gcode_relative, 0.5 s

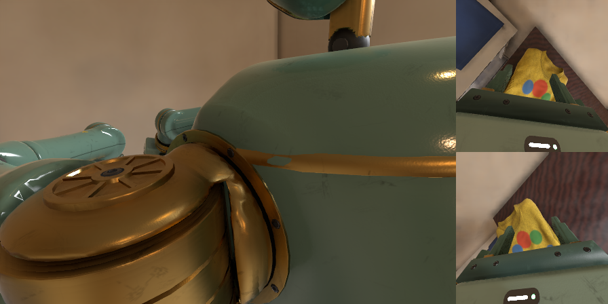R 661 -73 156, 60 2 -80, -38 -87 -31, 77. L 662 102 157, 60 -1 -80, 40 -86 32, 77. Base. Camera -75 279 487, 70 -63 -35, -68 -73 -6

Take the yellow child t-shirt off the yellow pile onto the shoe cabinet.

T1 G91 G1 X11.0 Y-1.1 Z-5.6 A-9.9 B-2.5 C15.5 S76.9
T2 G91 G1 X10.7 Y2.5 Z-5.0 A10.0 B-2.3 C-15.7 S77.2
